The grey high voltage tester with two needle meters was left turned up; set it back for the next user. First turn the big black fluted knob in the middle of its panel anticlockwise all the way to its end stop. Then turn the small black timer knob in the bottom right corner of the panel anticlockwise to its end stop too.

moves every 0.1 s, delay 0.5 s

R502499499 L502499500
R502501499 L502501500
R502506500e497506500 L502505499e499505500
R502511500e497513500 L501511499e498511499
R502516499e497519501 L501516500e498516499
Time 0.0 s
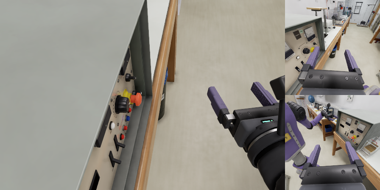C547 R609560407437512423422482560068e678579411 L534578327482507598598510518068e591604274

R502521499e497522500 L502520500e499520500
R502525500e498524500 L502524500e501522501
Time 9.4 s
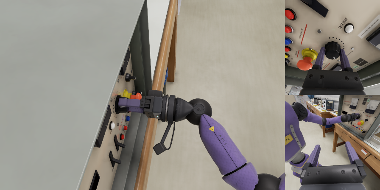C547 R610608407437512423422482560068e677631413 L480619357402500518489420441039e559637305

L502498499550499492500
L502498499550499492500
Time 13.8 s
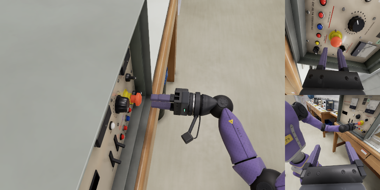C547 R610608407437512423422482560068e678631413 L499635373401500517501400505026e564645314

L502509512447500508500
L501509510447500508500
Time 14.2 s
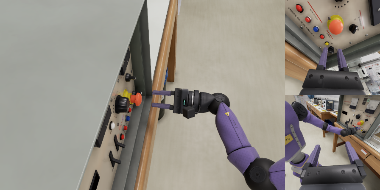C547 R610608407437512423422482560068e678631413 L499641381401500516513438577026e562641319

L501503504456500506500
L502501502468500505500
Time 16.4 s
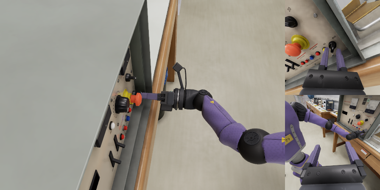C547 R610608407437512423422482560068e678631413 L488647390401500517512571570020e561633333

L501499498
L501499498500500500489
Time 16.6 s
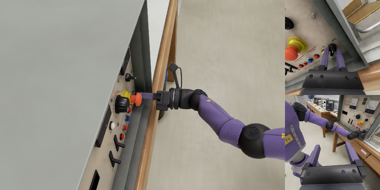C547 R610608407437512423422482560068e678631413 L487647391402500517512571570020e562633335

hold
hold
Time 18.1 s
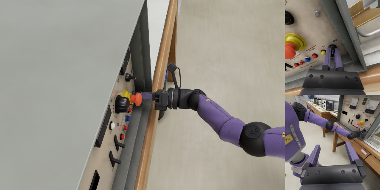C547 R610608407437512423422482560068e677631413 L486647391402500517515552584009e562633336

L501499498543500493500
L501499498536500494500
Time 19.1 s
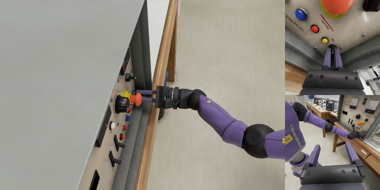C547 R610608407437512423422482560068e678631413 L486647391401500517512428568009e565636337

hold
L501499498501500500513
hold
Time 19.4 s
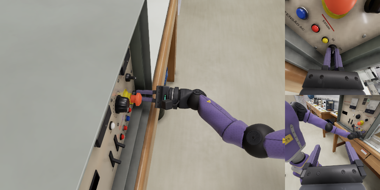C547 R610608407437512423422482560068e677631413 L486647391401500517512427567009e565636337

hold
hold
L504498498
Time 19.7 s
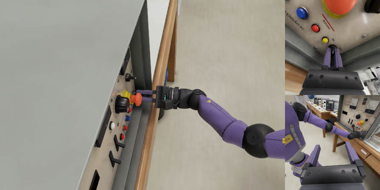C547 R610608407437512423422482560068e677631413 L486647391401500517512427567009e565636337

L510498497
L520498495
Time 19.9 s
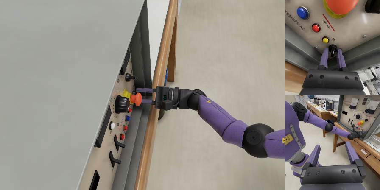C547 R610608407437512423422482560068e677631413 L486648391401500517512427567022e565636337

L532497493500500500500e499512479
L541498492500500500528
L546499491
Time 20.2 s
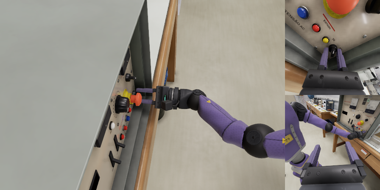C547 R610608407437512423422482560068e677631413 L487647391401500517512426567022e565637336

L542499492500500500540
L533499494500500500533
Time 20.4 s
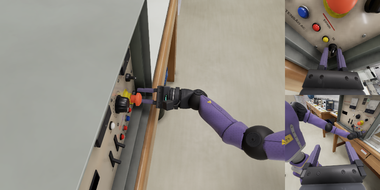C547 R610608407437512423422482560068e678631413 L490647390401500517512426567022e564639332

L522499496
L510499497500499501500
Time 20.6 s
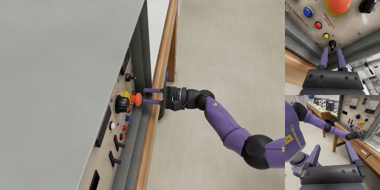C547 R610608407438512423422482560068e678631413 L499647388402500517511426567022e564642327

hold
hold
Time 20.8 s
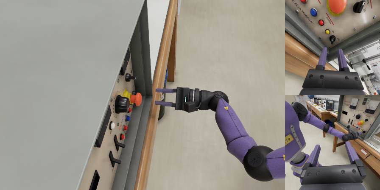C547 R610608407438512423422482560068e678631413 L507647387402501518511426567043e565645322

hold
hold
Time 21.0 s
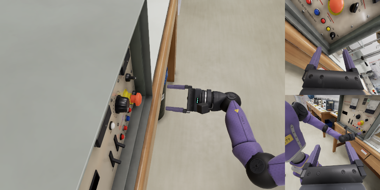C547 R610608407438512423422482560068e677631413 L514647386402501518511426566068e566646321

hold
hold
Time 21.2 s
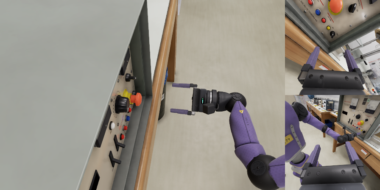C547 R610608407438512423422482560068e677631413 L514647386401500517511426566068e566647321

hold
hold
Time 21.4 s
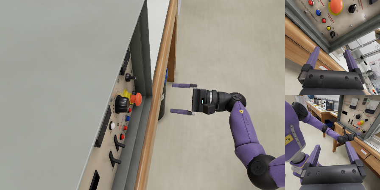C547 R610608407437512423422482560068e677631413 L514647386401500517511426567068e566647321

hold
hold
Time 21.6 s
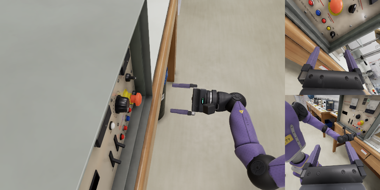C547 R610608407437512423422482560068e677631413 L514647386401500517511426567068e566647321

hold
hold
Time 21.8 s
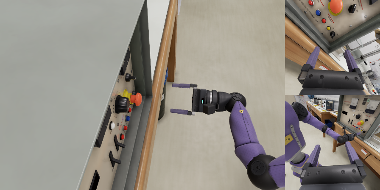C547 R610608407437512423422482560068e677631413 L514647386401500517511426567068e566647321

hold
hold
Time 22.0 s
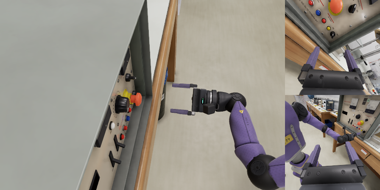C547 R610608407437512423422482560068e677631413 L514647386401500517511426567068e566647321

done
